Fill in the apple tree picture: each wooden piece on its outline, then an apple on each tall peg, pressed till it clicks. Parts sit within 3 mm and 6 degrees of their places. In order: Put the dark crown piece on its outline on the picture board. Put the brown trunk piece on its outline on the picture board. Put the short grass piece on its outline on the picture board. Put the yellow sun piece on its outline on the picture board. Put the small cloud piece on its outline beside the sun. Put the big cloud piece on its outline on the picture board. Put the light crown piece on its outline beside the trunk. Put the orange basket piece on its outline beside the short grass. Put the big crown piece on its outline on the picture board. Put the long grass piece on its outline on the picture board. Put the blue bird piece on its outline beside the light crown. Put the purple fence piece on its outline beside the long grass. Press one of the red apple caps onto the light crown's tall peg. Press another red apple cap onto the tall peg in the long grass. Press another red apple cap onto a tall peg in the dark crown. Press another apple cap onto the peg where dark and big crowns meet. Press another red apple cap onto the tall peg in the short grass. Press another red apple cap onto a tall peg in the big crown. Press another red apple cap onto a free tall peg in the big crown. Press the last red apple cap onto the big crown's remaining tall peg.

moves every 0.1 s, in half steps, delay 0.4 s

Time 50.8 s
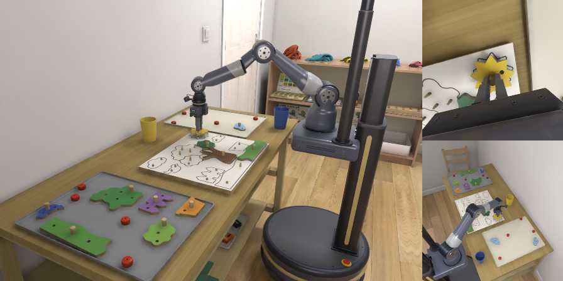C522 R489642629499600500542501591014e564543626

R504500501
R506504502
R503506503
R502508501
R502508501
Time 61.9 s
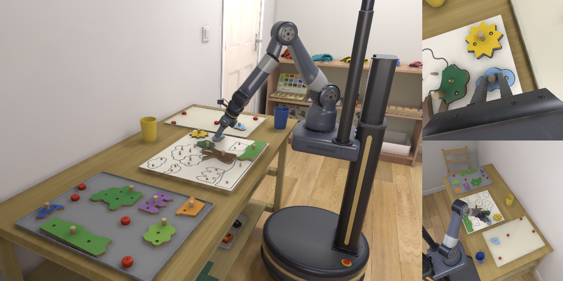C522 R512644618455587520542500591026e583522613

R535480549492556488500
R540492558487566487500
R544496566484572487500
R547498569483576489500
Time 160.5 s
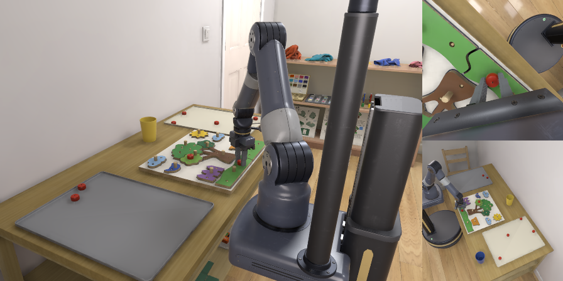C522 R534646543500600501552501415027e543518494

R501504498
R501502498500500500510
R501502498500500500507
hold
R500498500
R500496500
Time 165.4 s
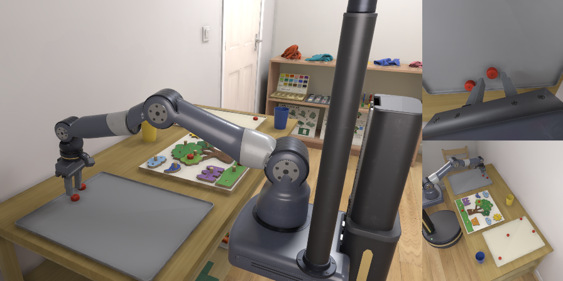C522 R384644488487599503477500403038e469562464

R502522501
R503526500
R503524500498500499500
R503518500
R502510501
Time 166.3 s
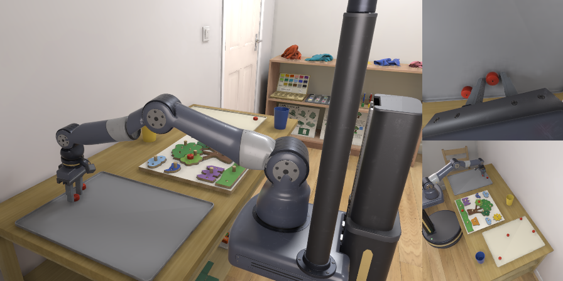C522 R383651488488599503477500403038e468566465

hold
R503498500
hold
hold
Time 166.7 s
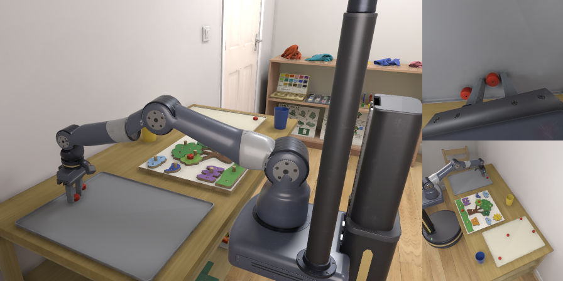C522 R383651488488599503477500403033e468567465

hold
R503490500
R504480501
R505462504
R510448510
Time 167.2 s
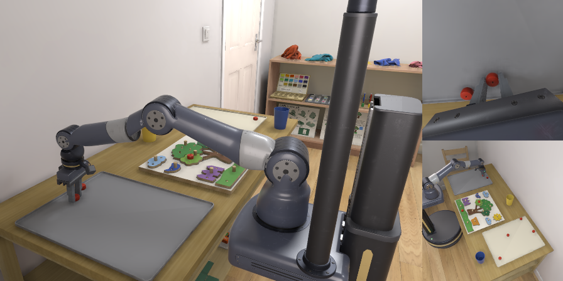C522 R383652488488599503477500403027e468567465

R530438529500502500500
R554442548500504500500
R575458570500506500500
R589478584500506500500
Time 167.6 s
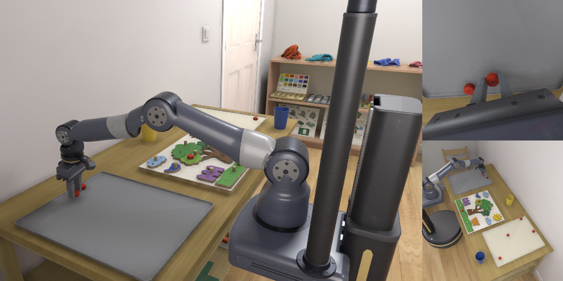C522 R384646489488599503477500403027e469564465

R597488593500506500500
R597494593500506500500
R595498592500506500500
R597500593500506500500
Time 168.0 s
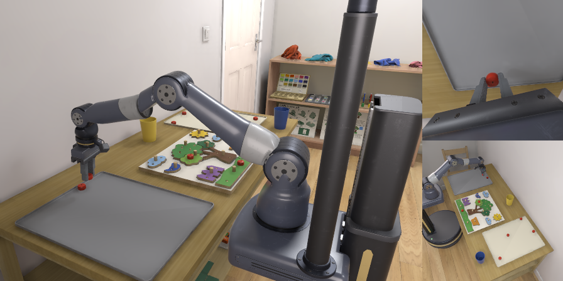C522 R396636501488599503473500404027e476550469

R597498593501506498500
R597498593501508498500
R598498592500508500500
R597498590500506500500
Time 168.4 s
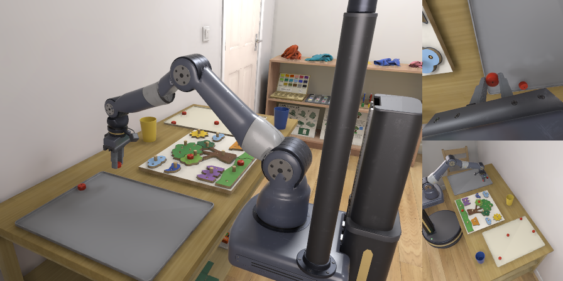C522 R417635521488599503469499405027e487540478

R595498592501506498500
R594500591501506498500
R595500592500506500500
R595498589500506500500
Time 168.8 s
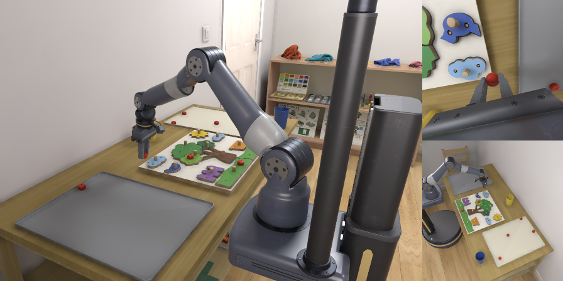C522 R438635541488599504464500407027e498536488

R594498591501506498500
R595498592501506498500
R594498591500508500500
R595498589500508500500
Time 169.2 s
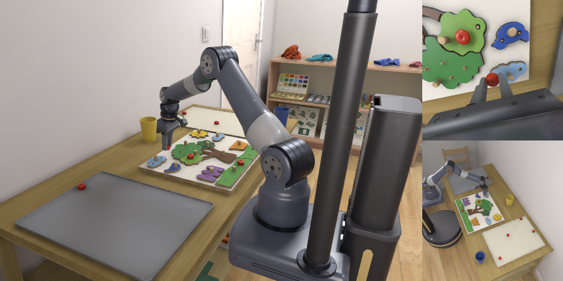C522 R458635561488599505460500408027e508536498

R592502587500506500500
R584506580501506498500
R564518561
R540528537
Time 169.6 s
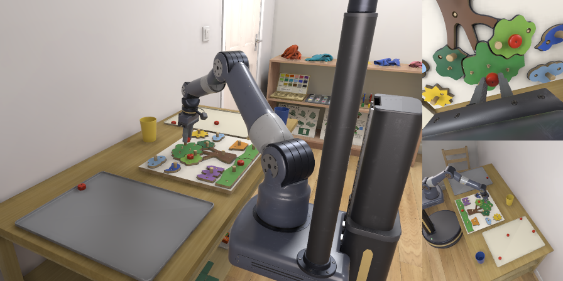C522 R479635582489599505455500411027e518541508

R522528518502502501500
R506518505
hold
R500500497
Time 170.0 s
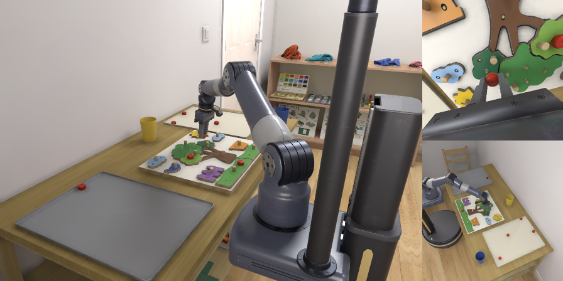C522 R496639598490599505453500412027e527552519

hold
hold
hold
hold
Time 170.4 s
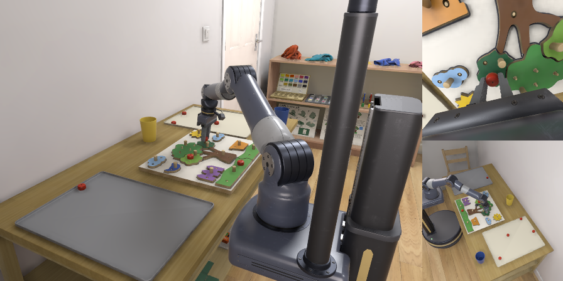C522 R497642599489599506452500412027e527554520

R500498497
R499498494
hold
R500498497
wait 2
R501500498
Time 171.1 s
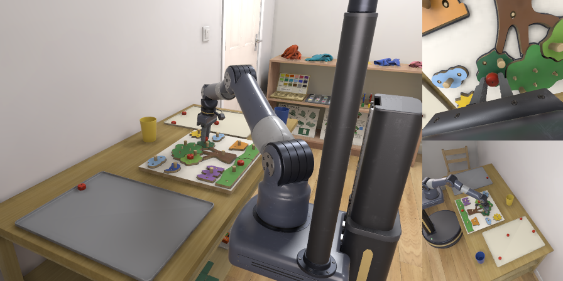C522 R496642598489599506452500412027e527553520

R500504500
R500506500
R501508498
R501510498
R501510498
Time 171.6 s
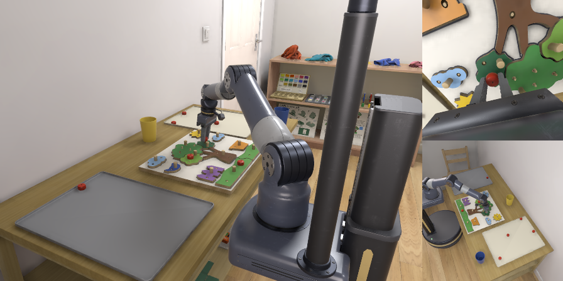C522 R496642598489599506452500412027e527553520

R500510497
R500510497
R500510497
R500512497
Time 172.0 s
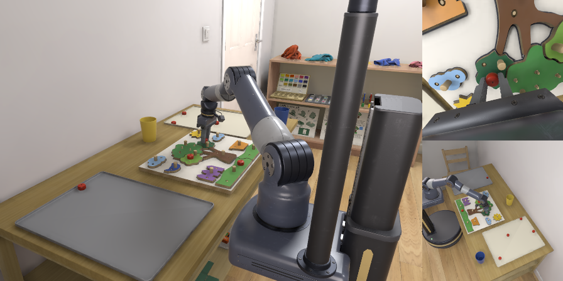C522 R496644599489599506452500412027e527555520

hold
hold
R498506499
R498502499
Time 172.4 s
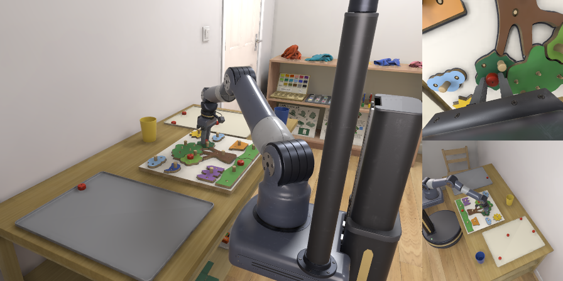C522 R496645598489599506452500412027e527555520

R498500499
R498500499500500500510
R498500499500500500507
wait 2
R501496498
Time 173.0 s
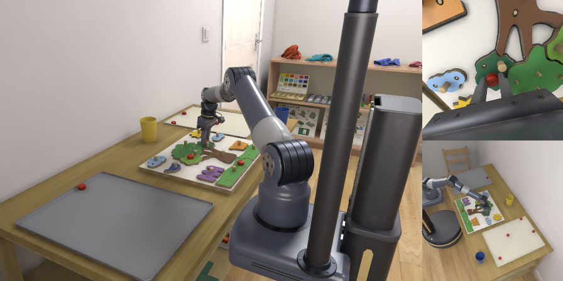C522 R496645598490599506452500412030e527555520

R501492498
R501484498
R497468495
R487454487500500500504
R465456470502500501500
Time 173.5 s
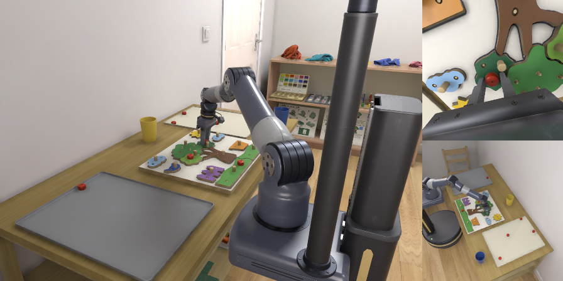C522 R496645599490599506452500412034e526555521

R445466451
R425480434502500501500
R409492425500500503500
R403498420502500504500
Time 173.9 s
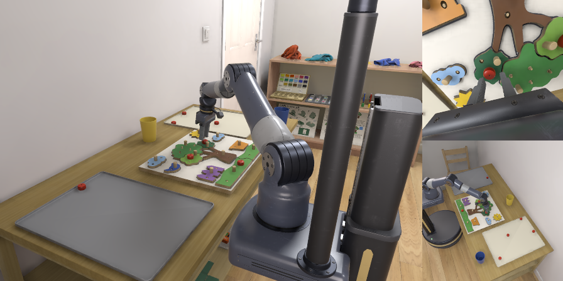C522 R494638597489599506452500412038e526552519

R406498419
R404498418500500503500
R403500420502500504500
R405498421
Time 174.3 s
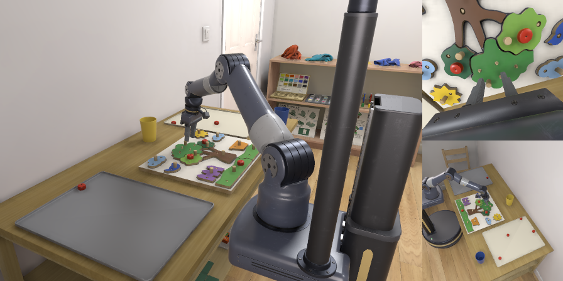C522 R476635582488599507452500412038e519543511

R406498419500500503500
R406498419500500503500
R403498420502500504500
R401498418502498504500
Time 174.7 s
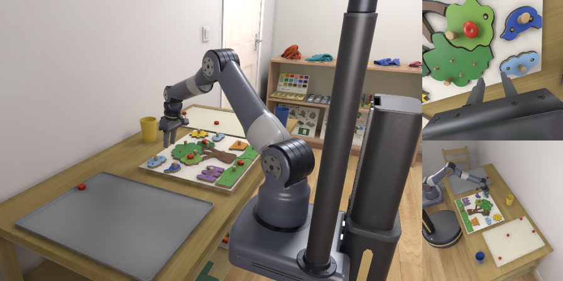C522 R455635565486599509452501412038e509538501

R406500419502498504500
R406498419502500504500
R403498420
R403498420500500503500
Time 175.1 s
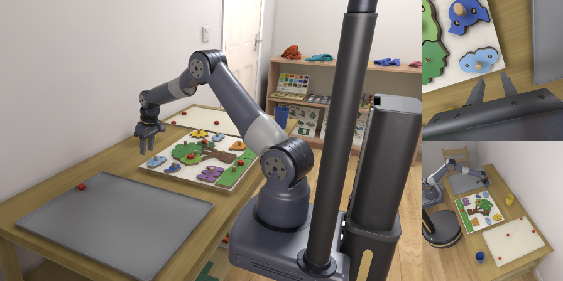C522 R433635547484598510452501412038e499538492

R403500420501500506500
R407506420
R408514423502500504500
R416528430
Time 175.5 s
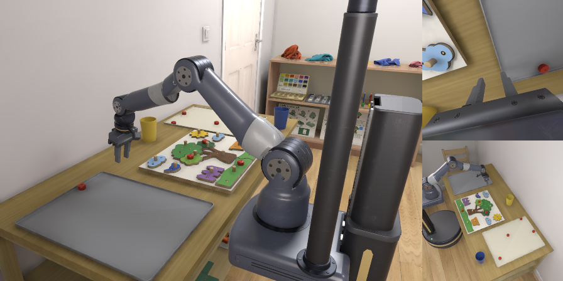C522 R412635530482598510452501412038e489542483

R433536443
R456532462500500503500
R481518482
R495506496
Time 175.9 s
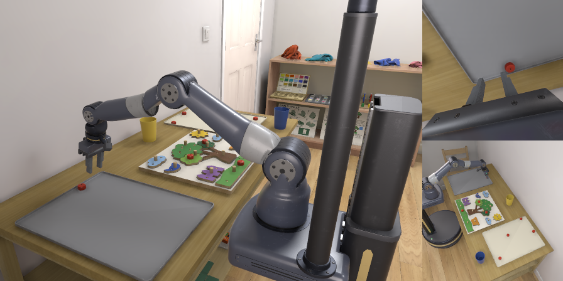C522 R391637513479597512452500412038e478551475

R500502500
hold
hold
hold
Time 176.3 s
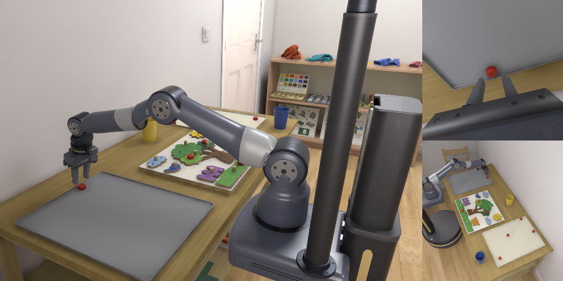C522 R383643506479597512452500412038e472561471

hold
R503498503
hold
R503496503
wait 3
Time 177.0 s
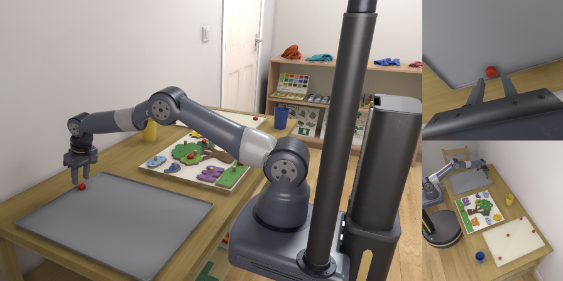C522 R383644506478597512452500412038e471562471

R503506500
R503514500
R502522501
R502526501
R502524501
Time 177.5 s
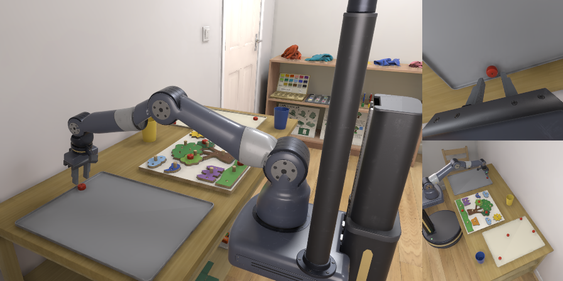C522 R383643506478597512452500412038e472562471

R503516500
R503508500
R501504498
hold
